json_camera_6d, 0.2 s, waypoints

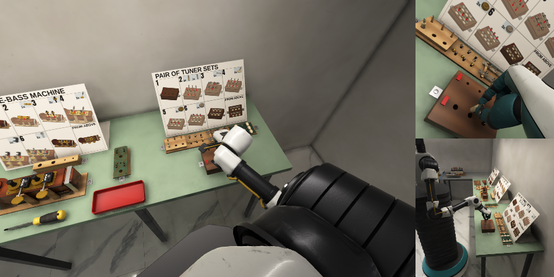R 47 50 795, 0 62 79, -27 -76 59, 0, tips 15 38 124, 16 55 125, 7 44 67, -10 41 60, -21 40 54. Base. Head -38 52. Camera 747, 0 -62 -78
{"arm": {"position": [0.047, 0.050, 0.795], "rotation": [-0.964, 0.210, -0.162, -0.265, -0.760, 0.594], "gripper": 0.000, "thumb": [0.015, 0.038, 0.124], "index": [0.016, 0.055, 0.125], "middle": [0.007, 0.044, 0.067], "ring": [-0.010, 0.041, 0.060], "little": [-0.021, 0.040, 0.054]}, "base": [0.000, 0.000, 0.000], "head": [-0.666, 0.899]}

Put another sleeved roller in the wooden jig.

{"arm": {"position": [0.057, 0.060, 0.800], "rotation": [-0.964, 0.209, -0.161, -0.264, -0.757, 0.598], "gripper": 0.000, "thumb": [0.016, 0.043, 0.122], "index": [0.018, 0.050, 0.124], "middle": [0.007, 0.044, 0.067], "ring": [-0.010, 0.042, 0.060], "little": [-0.021, 0.040, 0.054]}, "base": [0.000, 0.000, 0.000], "head": [-0.666, 0.899]}
